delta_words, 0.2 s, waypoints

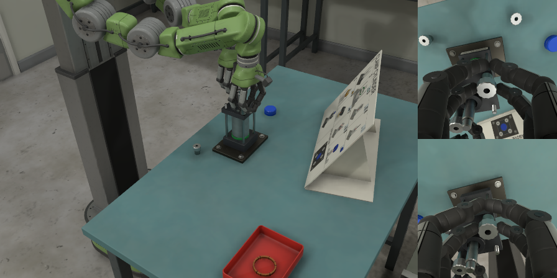R 77 749 1123, 0 100 0, -76 0 -65, 0, tips 19 -8 142, 18 3 140, -18 18 146, -18 -18 146. L 41 748 1239, 1 100 0, 76 0 65, 0, tips 18 9 144, 18 -6 143, -18 -19 147, -18 18 147. Base. Camera 935, -3 61 79, 100 5 0

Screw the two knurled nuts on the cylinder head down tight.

R left 8 up 1 near 4 cw 28t500507497i500489494m500472487r500527487 L right 7 away 4 cw 28t500488494i500518490m500530485r500470485 B500500500
